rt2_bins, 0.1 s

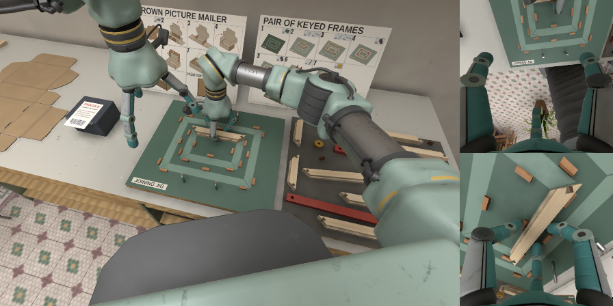R 573 -51 40, -6 2 -100, 93 -35 -7, 44, tips 0 -35 146, 23 16 146, -23 15 146. L 444 87 279, 0 0 -100, 0 -100 0, 142, tips 0 82 147, 71 -41 147, -71 -41 147. Base. Head -10 55. Camera 98 -11 604, 56 -10 -83, -17 -99 0

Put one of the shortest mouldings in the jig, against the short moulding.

0 128 128 133 128 128 128 174 128 128 128 128 128 128 128 128 128 128 128 128 128 128 128 0 128 128 128 128 128 128 128 128 128 128 128 128 128 128
